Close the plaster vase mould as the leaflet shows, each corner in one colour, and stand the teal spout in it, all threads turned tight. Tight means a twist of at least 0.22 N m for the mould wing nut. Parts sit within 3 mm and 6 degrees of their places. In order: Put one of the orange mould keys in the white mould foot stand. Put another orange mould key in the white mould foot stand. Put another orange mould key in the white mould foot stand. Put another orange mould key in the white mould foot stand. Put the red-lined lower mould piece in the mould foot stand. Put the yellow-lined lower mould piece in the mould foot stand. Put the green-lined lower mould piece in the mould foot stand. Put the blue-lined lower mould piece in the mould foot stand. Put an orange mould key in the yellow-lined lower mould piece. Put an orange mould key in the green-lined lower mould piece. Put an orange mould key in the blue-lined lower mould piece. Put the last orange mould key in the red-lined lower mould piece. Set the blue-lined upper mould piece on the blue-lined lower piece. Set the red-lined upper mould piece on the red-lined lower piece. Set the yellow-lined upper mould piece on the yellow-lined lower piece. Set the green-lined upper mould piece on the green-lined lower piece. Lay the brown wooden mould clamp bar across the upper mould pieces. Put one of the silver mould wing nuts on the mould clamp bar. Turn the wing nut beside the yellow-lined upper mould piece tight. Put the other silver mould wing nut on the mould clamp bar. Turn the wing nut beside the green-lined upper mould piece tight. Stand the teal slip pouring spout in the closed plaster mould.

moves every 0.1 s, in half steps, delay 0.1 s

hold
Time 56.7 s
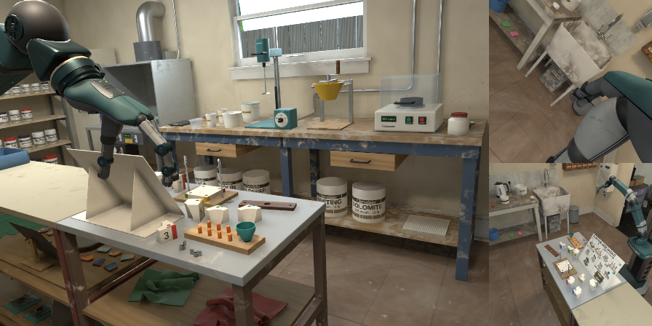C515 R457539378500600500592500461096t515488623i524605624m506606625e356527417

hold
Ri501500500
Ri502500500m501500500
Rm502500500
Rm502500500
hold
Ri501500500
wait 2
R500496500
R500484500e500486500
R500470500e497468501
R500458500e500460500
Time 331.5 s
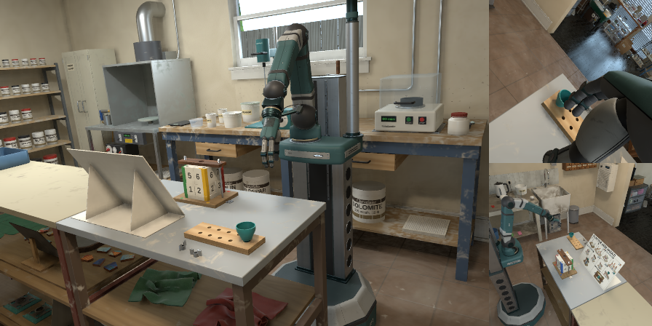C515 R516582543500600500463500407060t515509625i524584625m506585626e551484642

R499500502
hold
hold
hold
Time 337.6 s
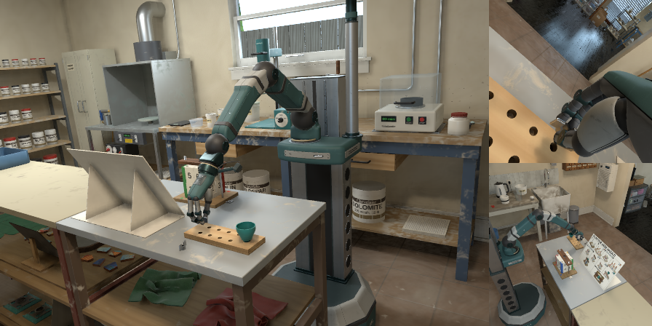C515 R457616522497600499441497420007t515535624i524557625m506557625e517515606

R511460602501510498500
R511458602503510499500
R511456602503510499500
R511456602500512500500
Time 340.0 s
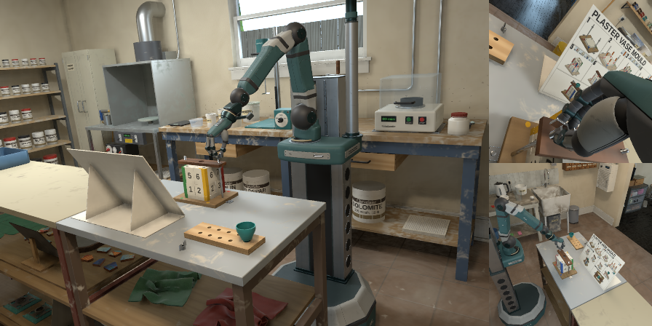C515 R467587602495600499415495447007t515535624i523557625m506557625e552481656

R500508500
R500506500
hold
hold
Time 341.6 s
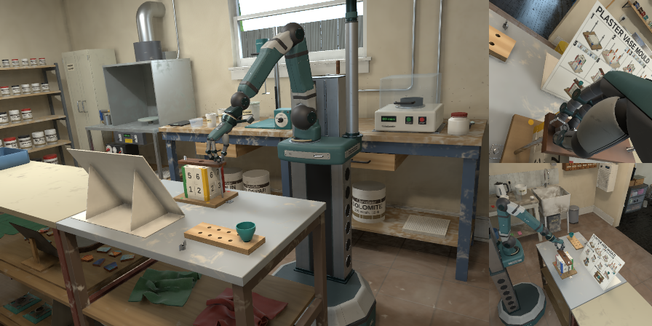C515 R467591603495600499415495447009t516533624i527555624m506559626e550482655

Rt500482500i498519500
R500500500t500490500i498514500m500509500
Rt500499500i497504501
hold
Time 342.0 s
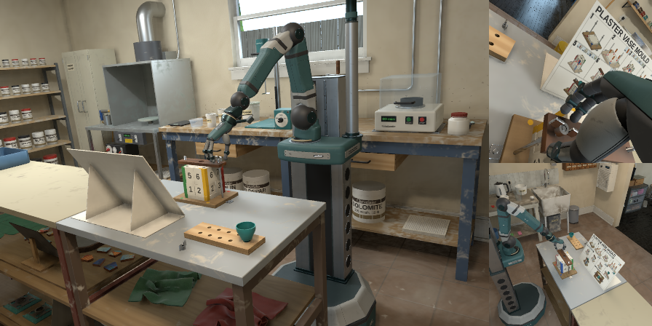C515 R467591603495600499415495447040t516518624i526573625m506573625e550482655

hold
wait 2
R500498500t499500500
R499496497
R498494487500498500500
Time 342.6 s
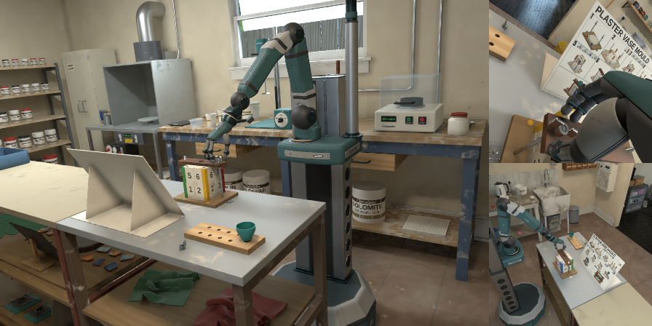C515 R467590602495600499415495447038t515520624i524573626m506574625e550482655

R497494476501496498500
R491496466499496497500
R483500464499496497500
R472500471501498498500
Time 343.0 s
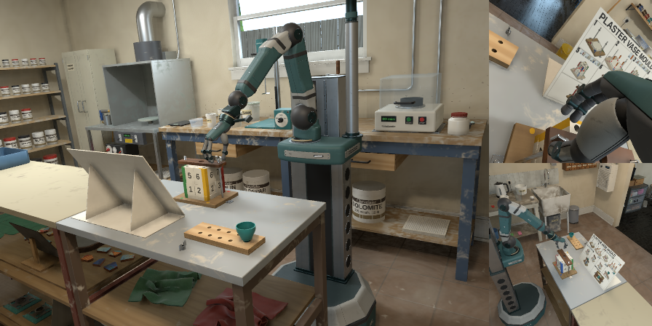C515 R465589597496600499416496445039t515519624i524573626m506574625e548482653

R461500483501502498500t501502500
R460500499499506497500t502504500
R465500515499510497500t501506500
R475500529500510500500t499506500
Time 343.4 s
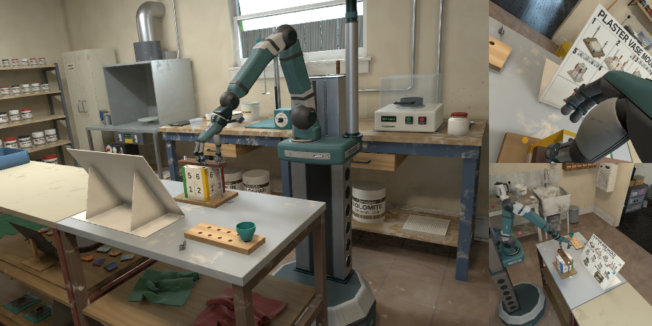C515 R458590595498600500415499447042t517517625i524573626m506574625e542483650

R486502538500510500500t497506499
R504502539501508498500
R518502533501506498500t496500499
R530500521501500498500t496498500
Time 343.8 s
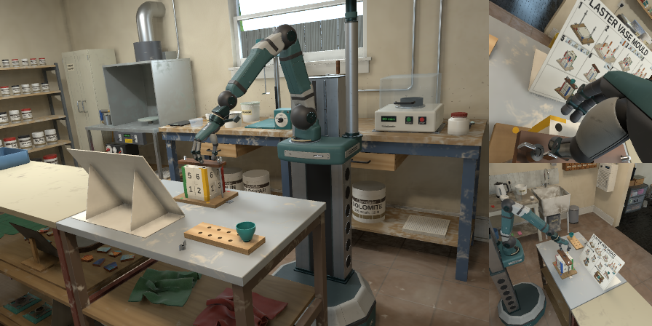C515 R456590602499600500412499453033t517525624i524573626m506574625e542483651

R536500509t496495501
R534502491500494500500t498494501
R530502475500490500500t500493501
R519502465500490500500t501494501
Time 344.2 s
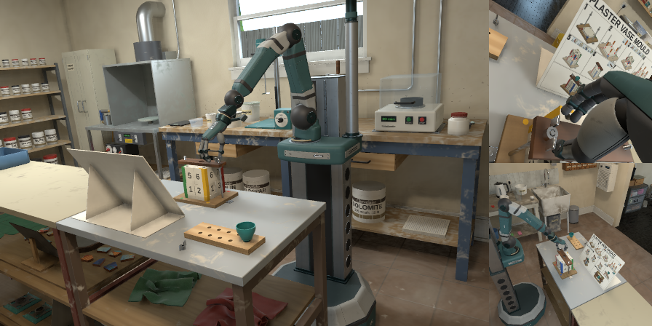C515 R463590602500600500413500451035t512524624i524573626m506574625e547482654

R505500462500492500500t503494501
R488500464500494500500t505497500
R475500470t506500500
R467500484500502500500t506503500
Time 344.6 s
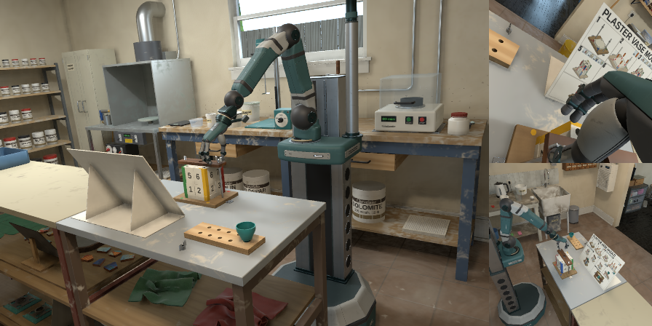C515 R464590596500600500416500446044t511515625i524573626m506574625e545483651

R462500499500506500500t505507500
R466500516499508502500t503509499
R473500529499510502500t500510499
R486498538500510500500t497509499
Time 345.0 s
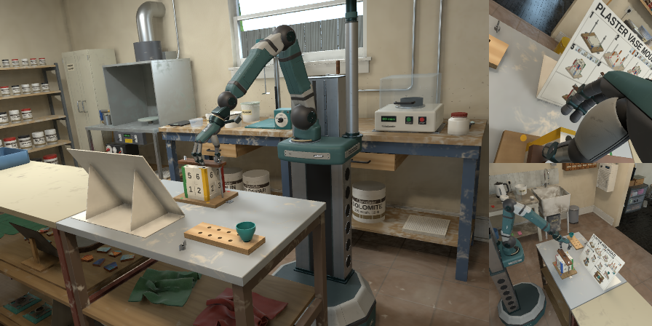C515 R457590596500600500414500449042t521517625i524573626m506574625e540484649

R501500539500508500500t495506500
R518502533t494502500
R529500523t494498500
R535502508500496500500t495495500
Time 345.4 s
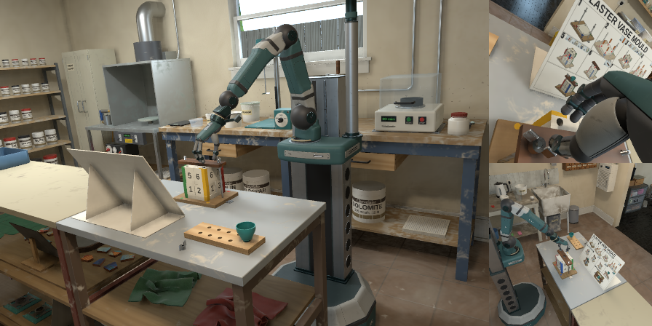C515 R458590603500600500411500454031t517528624i524573626m506574625e543483652

R536502492500492500500t496493501
R530500475500490500500t498492501
R519500465500490500500t500493501
R502500462500492500500t503494501
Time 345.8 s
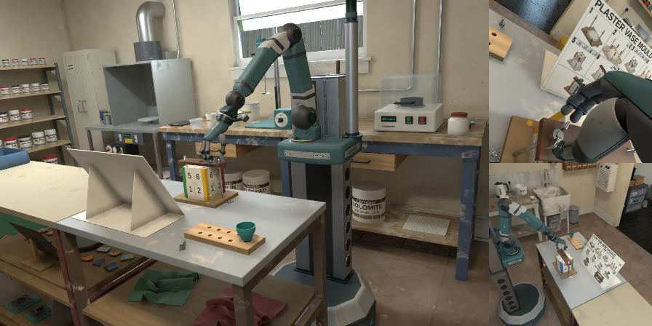C515 R465590601499600500414500449036t510522624i524573626m506574625e547482653

R489500462500494500500t505496501
R477500471t507499501
R466500484498502499500t507503500
R462500499498506499500t505507500
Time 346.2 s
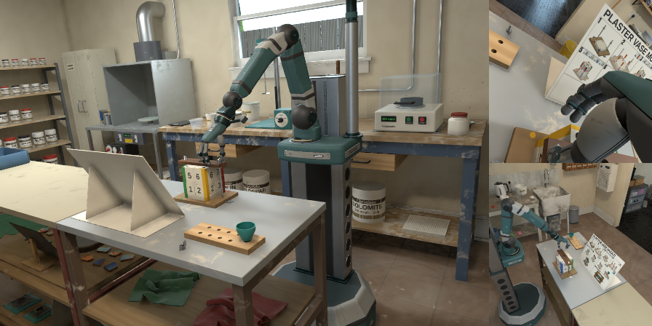C515 R462590595500600501416500446047t514512625i524573626m506574625e543483650

R464500517500508500500t503509499
R473500529499510502500t500510499
R484500537499510502500t497509499
R502500538500508500500t495506499
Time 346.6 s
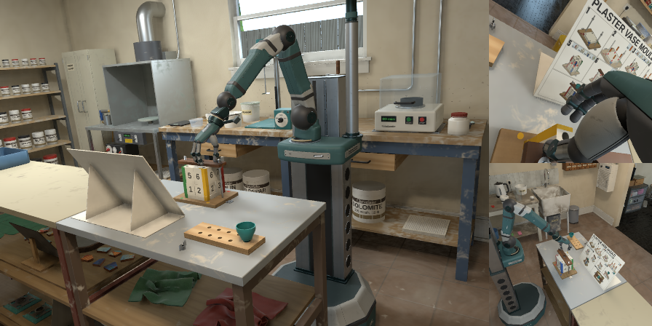C515 R456591598500600500413500451038t521520624i524573626m506574625e540484649

R518500535t493502499
R529500523
R536502509500496500500t495496501
R535502490500492500500t497493501
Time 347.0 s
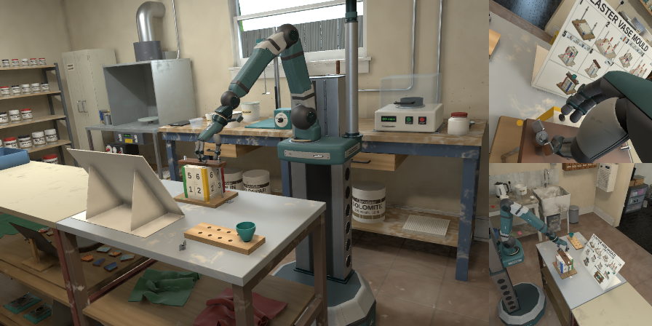C515 R460591604500600500412500453031t515528623i524573626m506574625e544483652

R530500475500490500500t498492501
R518500467500490500500t500492501
R505500462500492500500t503494501
R488500464t505496501
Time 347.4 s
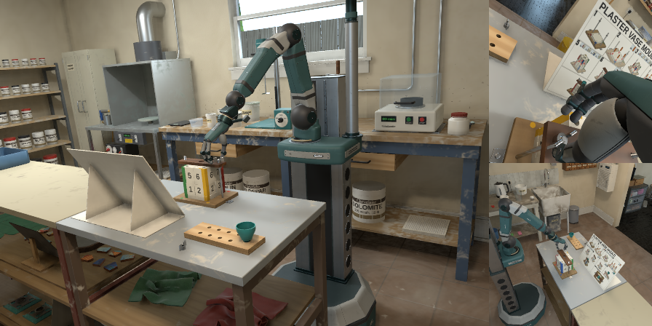C515 R465591599500600501415500447039t509519624i524573626m506574625e546482653

R475500470t507499501
R466500484t507503501
R462500499499504502500t505507500
R466500516499508502500t503510499
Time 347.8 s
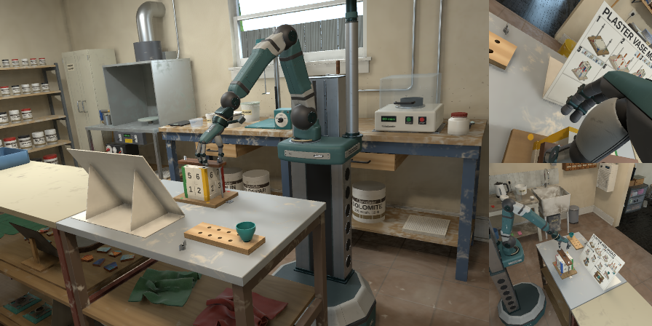C515 R460591594500600501415501447047t517512625i524573626m506574625e542483649

R473500529500510500500t500510499
R486500538500510500500t497509499
R499500538500508500500t495506499
R518502533t493502500
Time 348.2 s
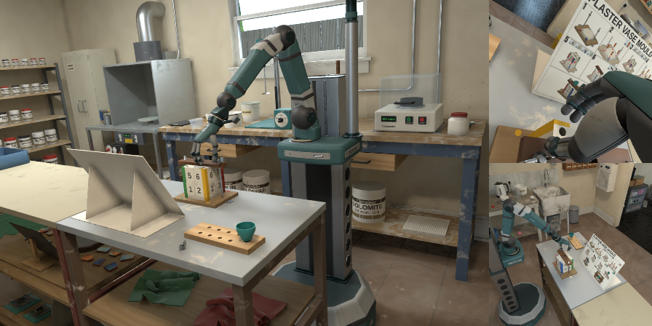C515 R456591600500600500412500453034t521524624i524573626m506574625e540484650

R529502523t493498500
R535502508500496500500t494495501
R533500493500494500500t497493501
R521500491t499493501
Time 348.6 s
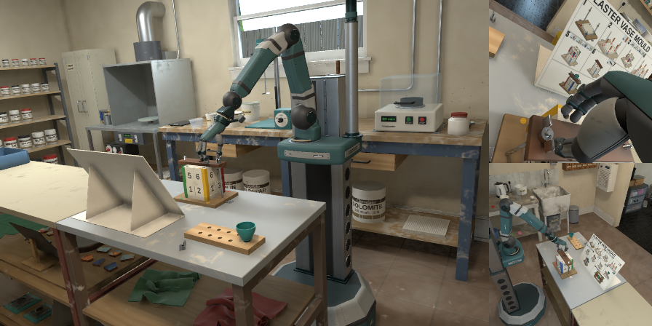C515 R462591604500600500412500452032t512526624i524573626m506574625e545483653

Rt501493501
R501500498t502494500
Rt503495500
Rt504496500
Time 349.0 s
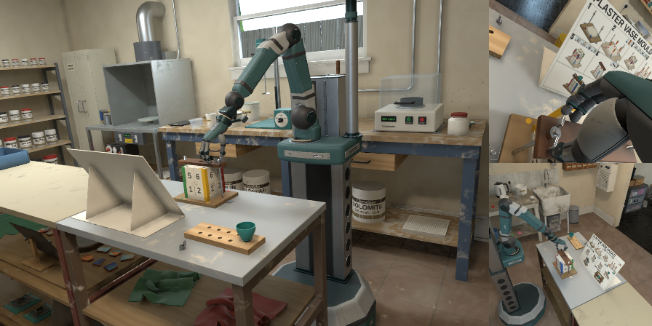C515 R464591603500600500413500451039t511520624i524573626m506574625e546482653

Rt504497500
R500500500496504500500t504499500
R500498500490514497500
R501498498485520494500t504501501
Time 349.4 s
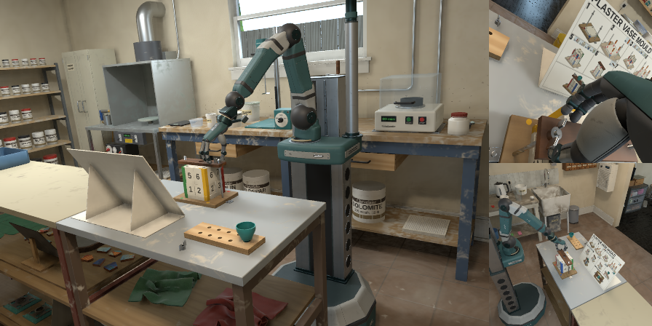C515 R464591602500600498412500453041t514517624i524573626m506574625e546482653

R503500495482522495500
R501500494482522495500t504502501
R499500493483522493500t504503500
R497500494483522493500
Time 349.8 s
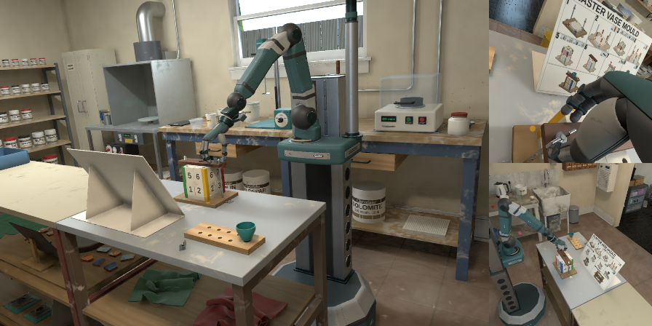C515 R464591601503599485405499469040t515518625i524573626m506574625e547482654

R494502494484522496500
R490502492486518497500t503503500
R487500491490512497500t503503499
R484500491495506497500
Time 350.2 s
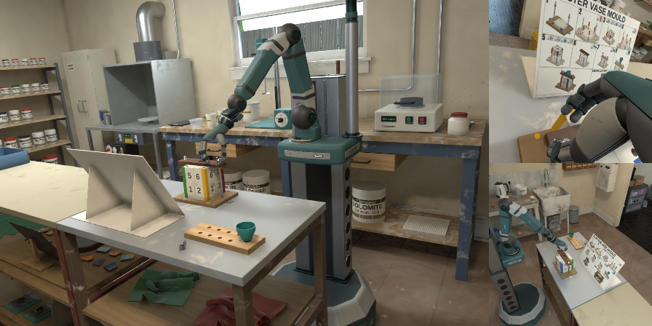C515 R463591599504596474402500483040t515518625i524573626m506574625e546482653

R483500493t503504499
R482500495499502502500t503506499
R484500496t504508499
R488498498t504510499
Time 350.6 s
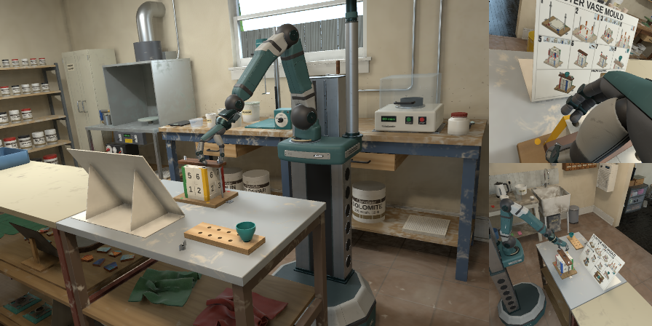C515 R461591598504596472401500485045t515514624i524573626m506574625e544483652

Rt504513499
Rt504514499
Rt504516499
Rt504517499
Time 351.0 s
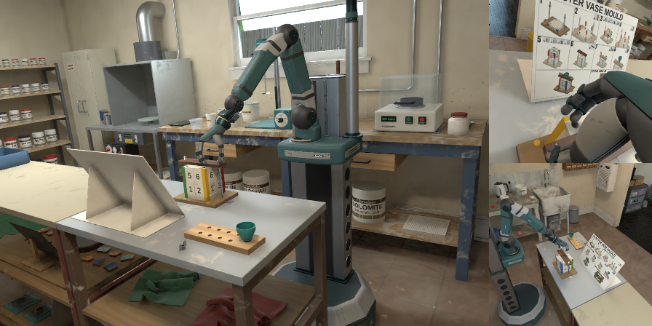C515 R460591598504596472401500485045t515514624i524573626m506574625e543483652

R491498500500502500500t504517499
R486500504491512500500t504518498
R482500508482524499500t504518498
R485500507484518500500t503520497
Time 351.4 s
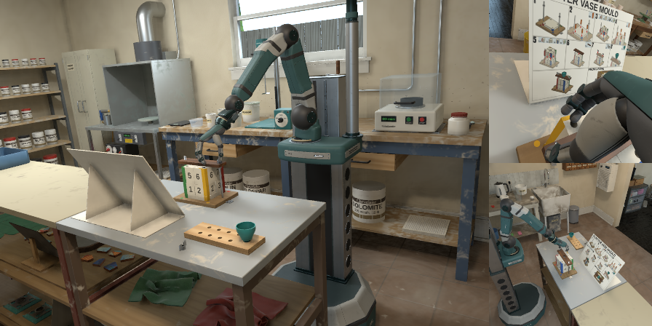C515 R460591598504595470401500489044t515515625i524573626m506574625e543483652

Rt503521497
R487500500499502502500t503523496
Rt503524496
Rt503525495
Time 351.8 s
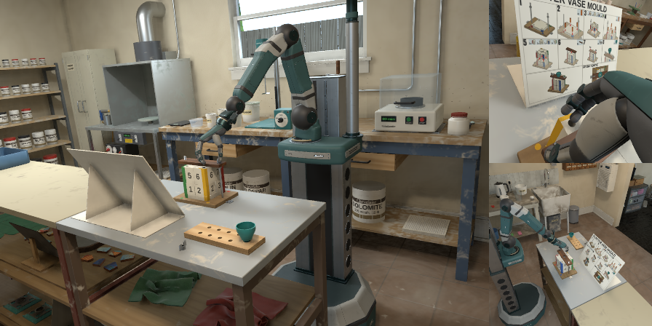C515 R459591599502593463400500497044t516514625i524573626m506574625e543483652

Rt503526495
Rt503526494
Rt502527494
R490498497499500502500
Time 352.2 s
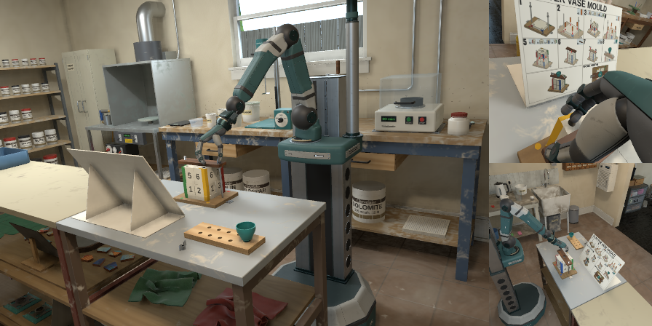C515 R459591599502593464400501497043t516515625i524573626m506574625e543483652

R498498495499498502500t502527493
R504492493t502527493
R500476496499498502500t503525493
R494466494
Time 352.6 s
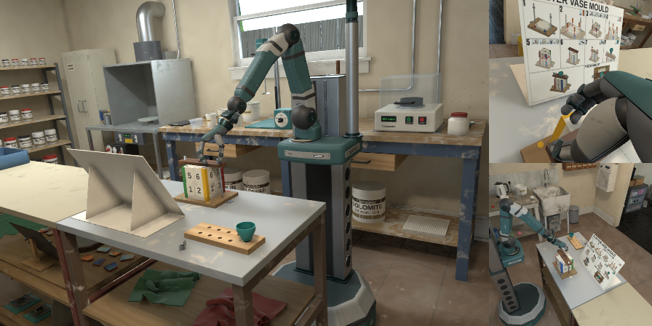C515 R461591598502593463400501496035t515523624i524573626m506574625e544483652

R490470490500498500500t503520495
R491488479503494499500t500514496
R490506456504488500500t498487504
R485520435505482503500t497480506
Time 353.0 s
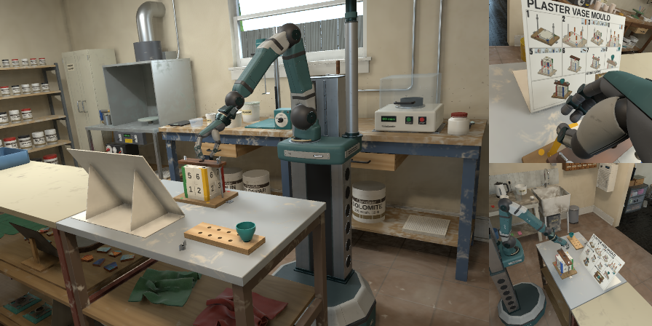C515 R459586595503593464400500493016t518542619i524573626m506574625e546482653

R480534416505478503500t498481505
R479542404506478501500
R480544398506476501500
R479544397507476504500
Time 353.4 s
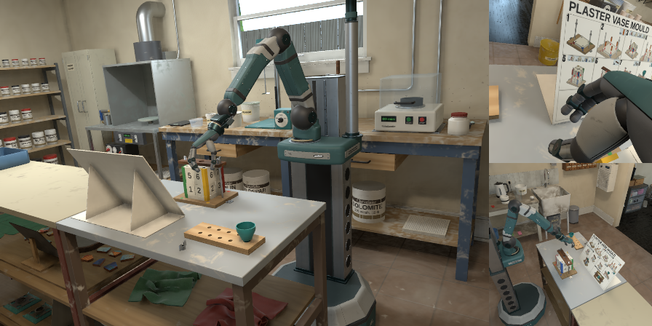C515 R455594576507595470403500477037t515521625i524573626m506574625e534486643

R478544399506478506500
R478544399504480505500i500499500m500499500
R479542397505480503500
R479542397507480504500
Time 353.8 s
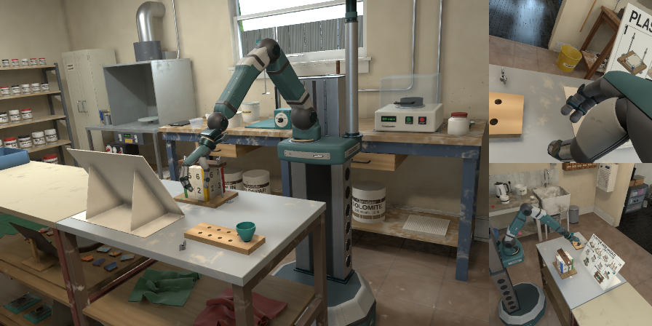C515 R450604555510597477408500461037t515521625i524573626m506573625e522496628

R478540399506480506500
R479538397504480505500t500501500
R479538397504482505500
R479538397504482505500
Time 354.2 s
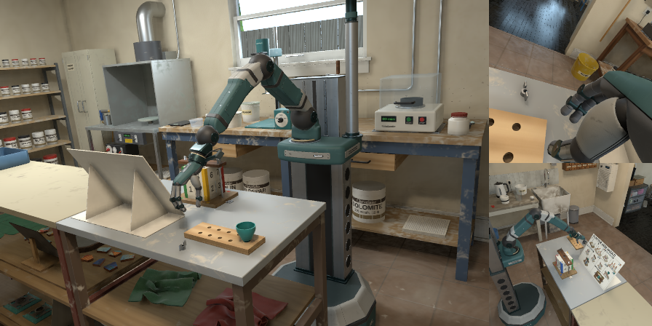C515 R445613533510598483415500447037t515521625i524572626m506573625e514510614

R478538399504482505500
R480536412504484505500
R485534435503490504500
R491528463501494503500
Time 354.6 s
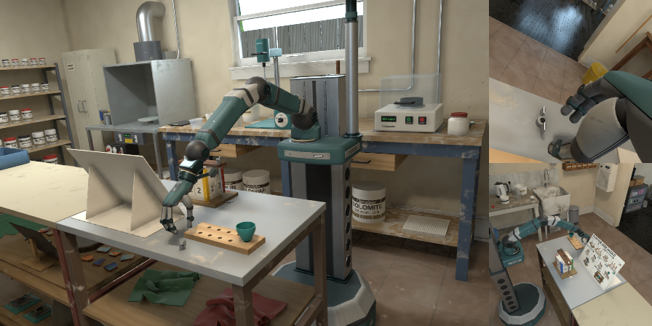C515 R441621513510599489422501437036t515521625i524572626m506573625e508530601

R497514485
hold
R501498498
hold
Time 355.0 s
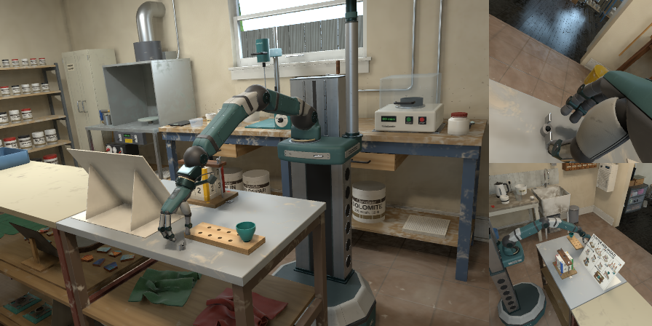C515 R440624510509599490423500436036t515521625i524572626m506573625e507537599

hold
R501504498
R504510497
R501520498
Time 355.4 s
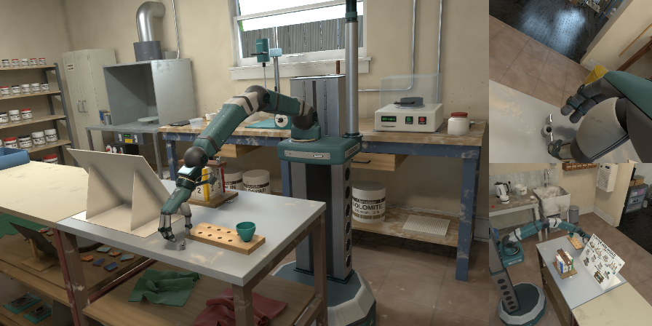C515 R440624509509599489423500436036t515521625i524572626m506573625e507537598

R500526500
R500528500
R503524499
R508516498500498500500
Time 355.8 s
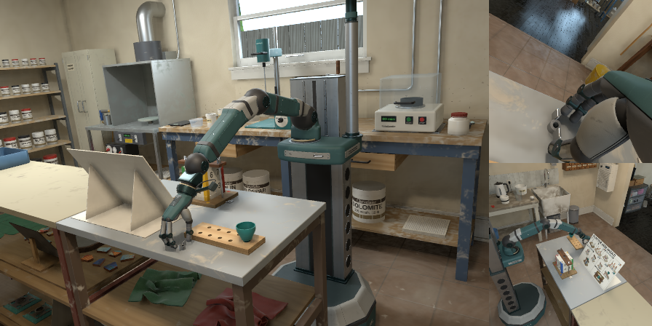C515 R441630509509599490423500436036t515521625i524572626m506573625e507540597

R514506496
R517500493500498500500
R517500493500498500500
R516502495500498500500m500499500
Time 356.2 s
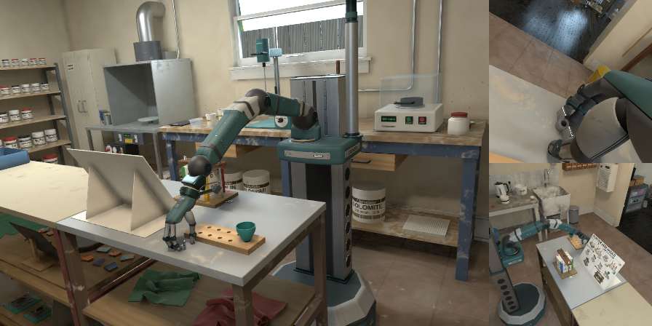C515 R443631508509599489424500435036t515521625i524572626m506573625e507540597

R517502498500498500500
R513500498
hold
hold
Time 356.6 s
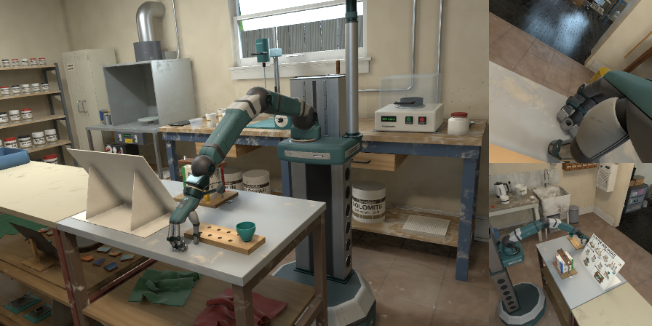C515 R446631508509599489425500434036t515521625i524572626m506572625e509538596

hold
Rm501500501
hold
R501502498
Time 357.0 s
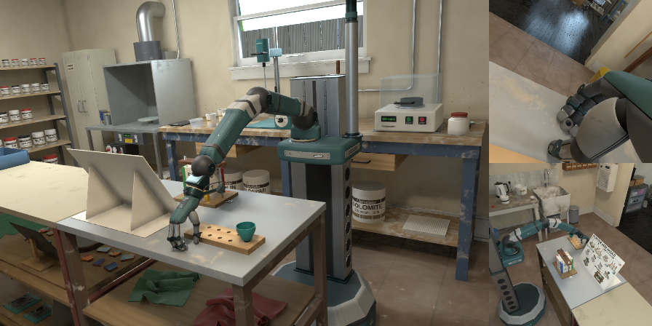C515 R446631508509599489425500434035t515521625i524572626m507571625e509538596

Rm500501500
R503502499
Rm500502500
hold
R499502497t500502500i500499500m499500500
R494502494t500506499i499497500m500498500
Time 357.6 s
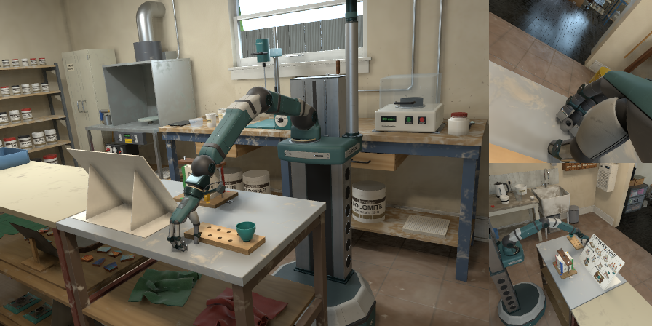C515 R446631507509599489425500434036t515521625i524572626m507572625e509538596

R489502492t500510498i499495499m500496499
R489502494t500511498i499494499m500496499
Rt500497501i501500500m500501501
R500500500
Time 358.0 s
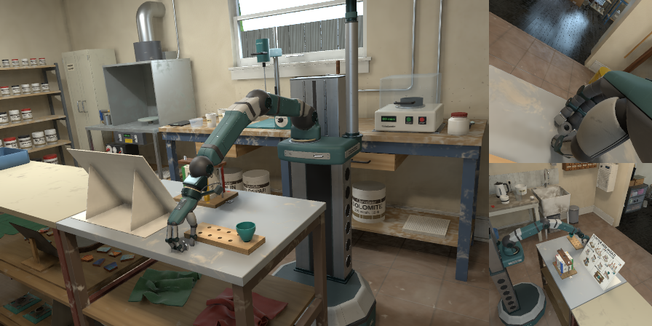C515 R445631506509599490425500434022t516530623i523568625m506567624e508541596

Rt500501501i501497501m500498502
Rm500497501
Rt500506500i500494500m500496501
Rt500505500i499493500m500494500
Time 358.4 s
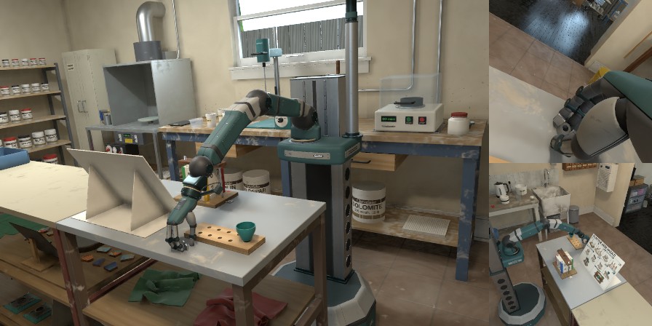C515 R444631506509599489425500434024t515528625i524567626m506567625e508541596

Rt500504500i500493500m500494500
Rt500505500i500493500m500494500
Rt499505500i500493500m500494500
Rt500500499i499498499m500497500
